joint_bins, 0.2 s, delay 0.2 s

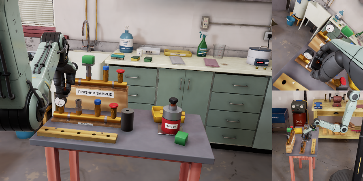R joints -26 5 109 -3 -78 5, 545 240 164, -1 0 -100, 93 36 -1, 38, tips 19 26 149, 31 83 150, 8 83 150, -14 51 68. Torso joints 835. Base. Camera -210 -403 530, 87 35 -34, 39 -92 5

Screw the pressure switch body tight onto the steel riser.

136 137 111 135 135 117 51 128 128 128 128 128 128 128 128 128 128 128 128 128 128 128 128
